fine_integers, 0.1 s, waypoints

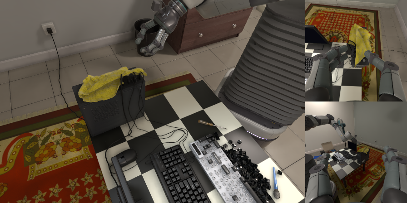R 650 -38 649, -28 96 -7, 96 29 3, 126, tips 0 -75 146, 12 74 147, -12 74 147. L 483 624 423, 38 64 -67, 86 -51 0, 40, tips 0 29 145, 12 -28 146, -12 -28 146. Camera 170 1085 839, 29 -53 -80, -84 -54 5
65026,-3836,64905,-10186,-14076,-9905,12610,0,-7488,14559,1152,7362,14674,-1151,7362,14674,48317,62433,42258,-22128,-12647,-9860,4025,0,2921,14526,1151,-2820,14617,-1151,-2807,14622

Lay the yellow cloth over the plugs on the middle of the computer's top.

65041,-3751,64918,-10187,-14109,-9944,12610,0,-7487,14560,1151,7360,14675,-1152,7360,14675,48113,61786,41258,-22018,-12863,-9808,3363,0,2421,14526,1151,-2420,14617,-1151,-2407,14622
